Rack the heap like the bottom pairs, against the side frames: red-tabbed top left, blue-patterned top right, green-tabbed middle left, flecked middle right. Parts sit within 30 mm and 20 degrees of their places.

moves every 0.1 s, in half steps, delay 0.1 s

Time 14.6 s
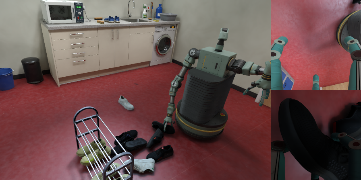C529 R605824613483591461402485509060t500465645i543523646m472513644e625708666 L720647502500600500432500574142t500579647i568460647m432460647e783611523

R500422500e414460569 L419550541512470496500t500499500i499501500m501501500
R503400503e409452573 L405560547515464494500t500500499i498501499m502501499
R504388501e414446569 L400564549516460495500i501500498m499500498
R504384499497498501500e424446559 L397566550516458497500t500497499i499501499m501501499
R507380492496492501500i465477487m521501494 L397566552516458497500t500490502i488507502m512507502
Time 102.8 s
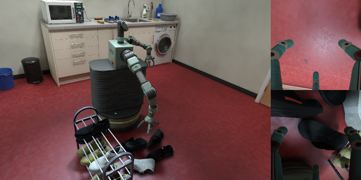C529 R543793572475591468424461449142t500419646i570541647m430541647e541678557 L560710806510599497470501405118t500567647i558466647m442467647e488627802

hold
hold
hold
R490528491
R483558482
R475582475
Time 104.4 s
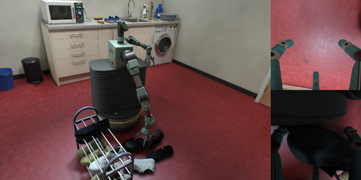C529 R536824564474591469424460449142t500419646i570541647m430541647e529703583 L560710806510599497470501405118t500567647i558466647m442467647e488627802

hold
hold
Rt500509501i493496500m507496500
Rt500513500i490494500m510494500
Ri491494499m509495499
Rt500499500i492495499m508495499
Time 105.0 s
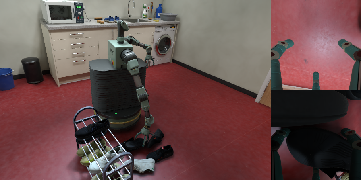C529 R536824564474591469424461449127t500428647i562536647m438536647e528704584 L560710806510599497470501405118t500567647i558466647m442467647e488627802

Rt500493500i491494499m509495499
Ri501501500m510494500
Rm511494500
Rt500517502i480490500m517490500
Rt500534502i459477495m533482495
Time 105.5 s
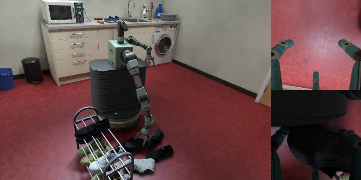C529 R535824564474591468424460449119t500423647i560534646m450528646e528704584 L560710806510599497470501405118t500567647i558466647m442467647e488627802

Rt500545499i445469486m546475486
Rm548474485
Ri450472486
Rm547474484
Ri453474486
hold
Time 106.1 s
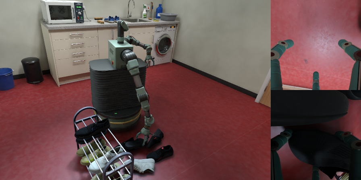C529 R535824564474591469424461449104t500432647i550529647m453526647e528704584 L560710806510599497470501405118t500567647i558466647m442467647e488627802

hold
R500498500
hold
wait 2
R502474501t499538498i456475487m544474484 L500498487496488501500t500504500i504498500m497498500
R500450500 L500500475491476501500
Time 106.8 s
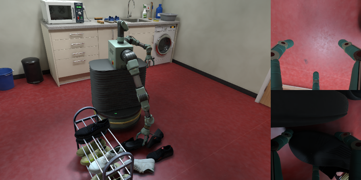C529 R536824564474591468424461449103t500432647i549529647m454526647e528704585 L560710806510599497470501405118t500567647i558466647m442467647e488627802

R501418498 L502502463485466501500
R496400499 L502502456483460501500
R499386502502502501500 L502502454482458503500
R504384508503502499500 L502500454482456503500
R521398532511502493500 L504500455482456505500
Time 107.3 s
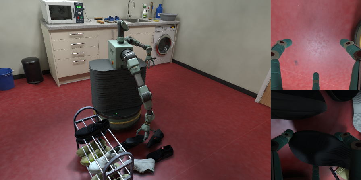C529 R536809564475592469423461449102t500433647i549530647m454526647e534689564 L561711798511599490493491401126t500571647i561465647m439465647e488629802

R538420557517502487500 L504500455482456505500
R557456582525504481500 L506500456481456506500
R569488596531506476500t499537498m544473483 L505500458481458506500
R575506607533506475500 L505498459481458506500
R576510609535506476500t499537498 L502498461482458509500
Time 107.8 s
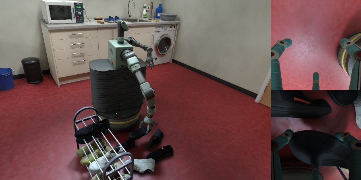C529 R545795576485597482419477446102t500433647i549530647m454526647e537678554 L562711789511597480525478406126t500571647i561465647m439465647e489631802

R577504612535506476500t499537498m545473483 L502496461482456509500
R575498611537506476500t499537498i457475488 L502496461482456511500
R573492612537506476500t499537498 L502496461482458511500
R570484613539506477500t499537498 L502494463482458511500
R568478613538506479500t499537498 L501494465482458511500
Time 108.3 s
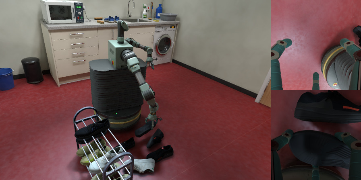C529 R562796601503600509415507448102t500433647i549530647m454526647e537683558 L563711780512595471555470422126t500571647i561465647m439465647e489634801

R566472612538504479500t499537498 L500492466481458513500
R564464612540504481500t498537498m546472482 L500492466480458515500
R562458613540504481500t498537498i458476489 L499492466480460515500
R563452611542504482500t498537498 L499492466482460515500
R558446612541504484500t498537498e520512530 L498490468482460515500
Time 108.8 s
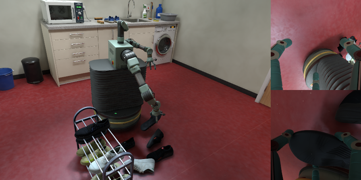C529 R578790628520590539417536458102t500433647i549530647m454526647e537688565 L564710772513591461580467450126t500571647i561465647m439465647e488636801

R555440609541502484500t498537498e528506530 L499490470482460517500
R551434607542502487500t498537498 L499488472481460519500
R545430605542500487500t498537498m546471481 L499488472481460519500
R544424603544500487500t498537498i458476489 L497488472481460519500
R540418602544498487500t498537498 L496488473481460519500
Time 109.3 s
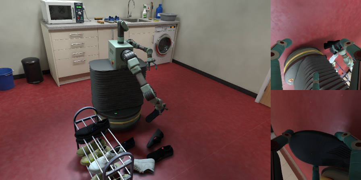C529 R590777652529571564422556474102t500433647i549530647m454526647e544688571 L563708765514587453595475481126t500571647i561465647m439465647e488638801

R538412597544498487500t498537498i459477490 L495488475480462521500
R533406593545496490500t498537498 L495488477480462521500
R525402590547494490500t498537498m547471481 L495486477480462521500
R521396589547492490500t498537498 L495484477482462522500
R516394585547492490500t498537498m546470480 L494484479482464523500e497496501
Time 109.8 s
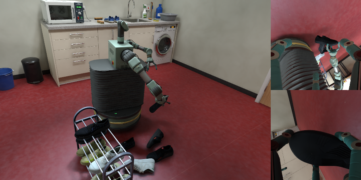C529 R597760671533546582427568491102t500433647i550530647m455527647e557682579 L563706761515583446599488509126t500571647i561465647m439465647e486639802

R512392580545490492500t498537498i459478490 L494486481482464523500
R507390576545488492500t498537498 L493486483481464525500
R502386570545486492500t498537498m546469480 L493484483481464525500
R498388565547484492500t498537499 L493484483481464525500
R493386559547482492500t498537499i459479491 L493484483481464525500
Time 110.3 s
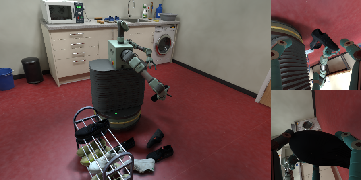C529 R600737689528514595432573510102t500433647i550530647m455527647e562680586 L562703756516578439593508536126t500571647i561465647m439465647e485639802

R489388553545482492500t498537498 L492486485481466525500
R483386547544480489500t498537498 L492484487481466525500
R479390539543480491500t498537498 L491484489481466527500
R476390534543478491500t498537498 L491482489482466528500
R471392531541476490500t498537498 L491484489482466528500
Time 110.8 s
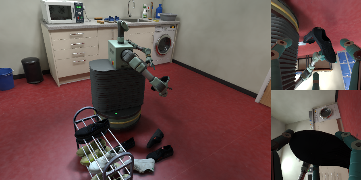C529 R597713700515481597435572524102t500433647i550530647m455527647e566679593 L560700753518572433577532555126t500571647i561465647m439465647e482640803

R467396525540474488500t498537498i460480491 L490484491482468528500
R462398519540472488500t498537498m546468480 L490484491480468529500
R460404512538472487500t498537498m545468480 L490484492480468529500
R459412510535472488500t498537498i460480492 L490484492480468529500
R462422507531474489500t498537498 L489484494482470530500
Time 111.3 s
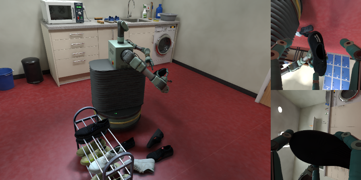C529 R589690705494454588435569532102t500433647i550530647m455527647e568678600 L559697751520566428553554565126t500571647i561465647m439465647e479640804

R465434503527478490500t498537498 L489482494481470532500
R477456501517486493500t498537498 L489482496481470532500
Rt498537498 L488482498479470531500
Rt498537498 L486484498479470531500
Rt498537498i461481492 L486484498481470532500
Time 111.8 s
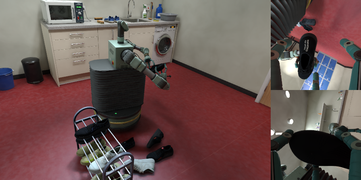C529 R583678706478441578435568534102t500433647i550530647m455526647e570677605 L557694751523561424523573565126t500571647i561465647m439465647e476639805

R501496498502500501500t498537498 L486484498481472532500
Rt498537498 L487484502481472534500
Rt498537498 L487484502481472534500
R498496499t498537498 L485484501481472534500
R498496499501500503500t498537498 L485484501481472534500
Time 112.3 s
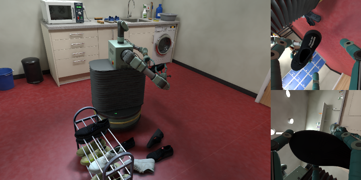C529 R583678706478441578435568534102t500433647i550530647m455526647e570677605 L554691751525555420490583555126t500571647i561465647m439465647e472639805

Rt498537498m545468480 L484484503479474533500
Rt498537498 L484486503481474534500
R498496499502500501500t498537498 L484486505481476532500
Rt498537498 L486486504484478529500
Rt498537498 L487488502486482525500
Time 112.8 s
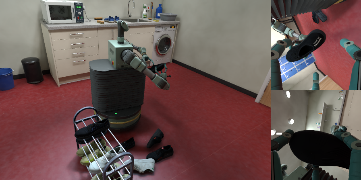C529 R583678706479440577435568534102t500433647i550530647m455526647e570677606 L551689752528550418460584537126t500571647i561465647m439465647e467638806

R499496497t498537498 L491490501491488516500
Rt498537498
Rt498537498i461482492 L498496499
Rt498537498
Rt498537498m544468480 L499498497500500500500
Rt498537498m544468481
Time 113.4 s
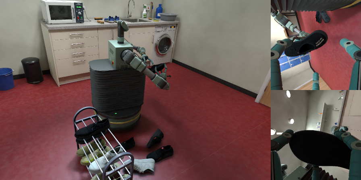C529 R583678706478440577435568534102t500434647i550531647m454526647e570677606 L549687752530548417448581528126t500571647i561465647m439465647e465637807

Rt498537498
Rt498537498
R499494497t498537498 L499496496
Rt498537498
Rt498537498
Rt498537498
Rt498537498
Rt498537498
Rt498537498
Rt498537498 L504506487
Rt498537498 L515522461498500499500
Rt498537498 L526538435
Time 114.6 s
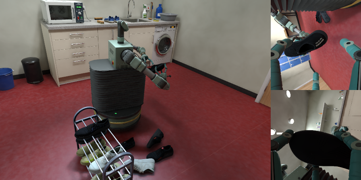C529 R583678706478440577435568534102t500434647i549531647m454526647e570677605 L550688751530548417448581528126t500571647i561465647m439465647e466638806

Rt498537498 L529544423497500497500e551530487
Rt498537498 L527542425499500497500
Rt498537498 L523538430
Rt498537498m544467480 L521532435
Rt498537498 L519528441
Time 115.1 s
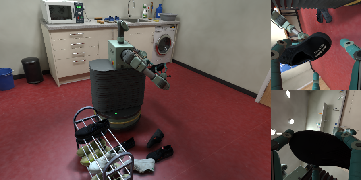C529 R583678706478440577435568534102t500434647i549531647m454526647e570677605 L555696738530546416449582527126t500571647i562465647m439465647e474643804

Rt498537498 L516522452
Rt498537498
Rt498537498
Rt498537498m544468481
Rt498537498
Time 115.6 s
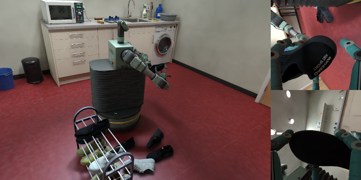C529 R583678706478440577435568534102t500434647i549531647m454526647e570677605 L558701729530546417449582527126t500571647i562465647m439465647e480647802

Rt498537498
Rt498537498 Lt500496500i498501500m502501500
Rt498537498 Lt500487500i491505500m509505500
Rt498537498 Li490505500m510505500
Rt498537498 Li491505500m509505500
Rt498537498 Lt500496500i491506500m510506500
Rt498537498 Lt500509500i490506500m510506500
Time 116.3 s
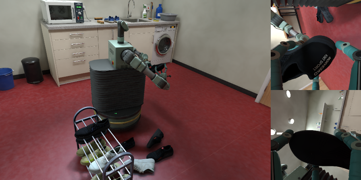C529 R583678706478440577435568534102t500433647i549531647m454526647e570677605 L558701729530546417449582527104t500560647i552470647m448470647e480647802

Rt498537498 Li490506500m510506500
Rt498537498 Li490506500m510506500
Rt498537498 Li490506500m510506500
Rt498537498m545468480 L499498497i497501500m510506500
Rt498537498 Lt500495500m501501500
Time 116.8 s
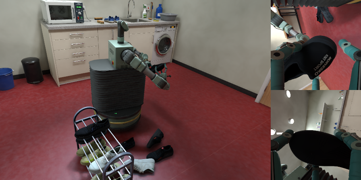C529 R583678706478440577435568534102t500434647i550531647m454526647e570677605 L558701729530546417449582527089t500569647i540477647m463478647e480647802

Rt498537498 Lt500483500i488506497m511506497
Rt498537498 Lt500470498i472515491m525514490
Rt498537498 Lt500461493i458523480m539522479
Rt498537498m546467479 Lt500460492i455526476m543523475
Rt498538498m547466478 Lm541521477
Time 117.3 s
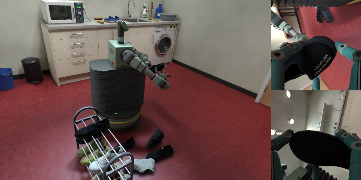C529 R583678706478440577435568534101t500434647i549531647m455526647e570677605 L558701729530546417449582527077t500557647i538478646m466482646e480647802

Rt498538498i463481493
Rt498538498i464481493m545467479 Lm540519478
Rt498538498m544467479
Rt498537498m545467479
Rt498537498m545466478 Li455527475
Rt498538498i465480493
Rt498538498 Li455528475m539518478
R498496499t498538498
Rt498538498 Lm540517478
Rt498538498
Rt498538498i465479493
R498498499500500500500t499525502i477486498m532478491 Li456528476m540516479
Rt499506501i494497500m508494499
Rt500499500i501501500m499500500
Rt500499500i501502500m498501500
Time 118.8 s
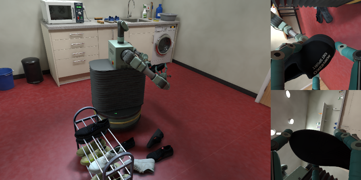C529 R583678706478441578435568534104t500431647i549531647m454526647e570676605 L558701729530547417449581528075t500557646i539477646m470483646e480647802

Rt500498500i502502500m498501500
Rt500498500i504503500m495503500 Li455528475m536513480
Rt500491499i513506500m484510500 Li456527476m536512480
Rt500487499i522510499m478513500
Rt500491499i519509498m482511499 Lt500465493i456529475m537510480
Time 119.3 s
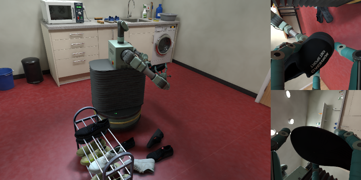C529 R583678706478441577435568534126t500423646i559536647m443533648e570677605 L558701729530546417449582527072t500554646i539477646m471486645e480647802

Rt500497500i508503499
Rt500501500i499499500
Rt500501501 Lt500467493i457529476m538509480
R501504490
R507522466 Lm538508481
R512544437t500501500
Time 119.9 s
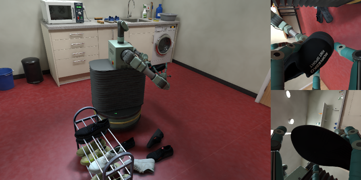C529 R583678705478441577435568534142t500417647i571541646m429541647e570677605 L558701729530547417448581527072t500554646i540477646m471486645e480647802

R518556413503500499500
R518550399507502498500 Lt500468494i456530476m538507481
R513524389513506494500
R503490383520510490500 L494502504502498501500m538506481
R491456386528512486500 L481522525508496502500
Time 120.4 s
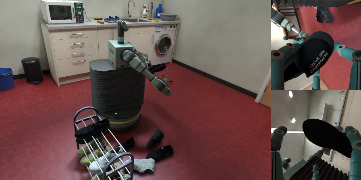C529 R587687688479438576436568537142t500418647i571541646m429541647e566681599 L558701729530547417448581527072t500553646i541477646m471486645e480647802

R485430392533514483500 L465544548515492505500m537505482
R481416397535514482500 L452564569521490507500
R480412401535514482500 L445574577523488507500
R478410400535514482500 L442578580525488508500t501469494m537504482
R480410401535516482500 L442580582527488509500
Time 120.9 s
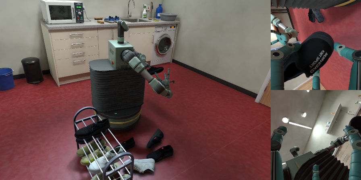C529 R584674665478426563449564557142t500418647i571541646m429541647e562678582 L552711739532556424444576533073t500553646i542477646m472485645e473645804

R480410401535516482500 L441580584527488509500
R480410401535516482500 L442580582527488509500t501470495m537503483
R480412401535514482500 L442582582527488509500
R480412401535514482500 L442580582527488509500
R480412401533514481500 L443580583527488509500t501471495m537502483
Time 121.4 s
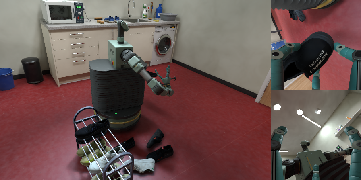C529 R580655643474415546464553577142t500418647i571541646m429541647e557672567 L539730757534572440435564541073t500553646i543477646m472484645e465645805

R480410401533514481500 L443580583527488509500
R480410401535516482500 L442580582527488509500
R480410401535516482500e483460455 L442580582527486509500
R480410401535514482500 L442580582527486509500t501472495i452530476m535503484
R480410401535514482500 L443580583527488509500
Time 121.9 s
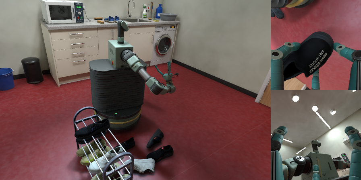C529 R576636622466410527480535591142t500418647i571541646m429541647e553664556 L527748776533585458427551546074t500552646i544476646m473483645e460647805

R481412403535514484500 L445576579527488509500
R481416410533514483500 L449572574525488508500
R484426419528512486500 L454564565523490507500
R486440434523510489500 L464550553517492506500t501472495i451529476m534504485
R490464459 L477530532
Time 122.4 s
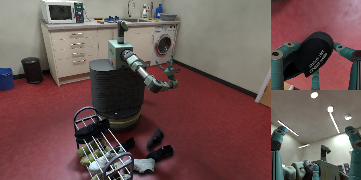C529 R571617600456411509494513599142t500418647i571541646m429541647e547655546 L515767794529594479419535548074t500552646i544476646m473483645e461652803

R494482481508502496500
L497500503503500499500
hold
hold
L501494498
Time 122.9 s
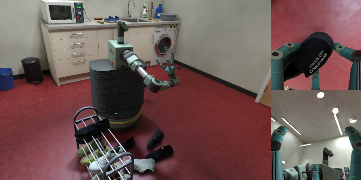C529 R571614596454411506496508600142t500418647i571541646m429541647e547654546 L513770797528595483418533548074t500552646i544476646m472483646e461653803

hold
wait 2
R498500499 L501494498
hold
hold
Lt501473495i451529475m535505484
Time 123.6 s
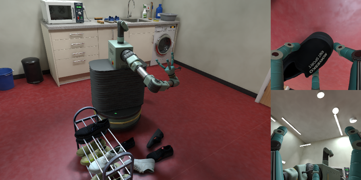C529 R571614596454411506496508600142t500418647i571541646m429541647e547654546 L513770797528595483418532548074t500552646i544476646m472483646e462653803

Lt501473495
Lt501473495
Lt501473495
Lt501473495 B500500498
Lt501473495 B499500494
Lt501473495 B498499488
Lt501473495 B497499482
Lt501473495 B496499477
Lt501473495i451529475 B495498471
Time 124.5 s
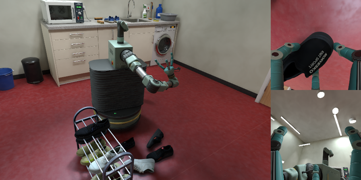C529 R567614591454411507500508600142t500418647i571541646m429541647e540654541 L518770795527595482420532551074t500552646i543475646m472483646e468653803

Lt501473495 B494498466
Lt501473495 B494498460
Lt501473495 B493498455
Lt501473495 B492497450
Lt501473495 B491497445
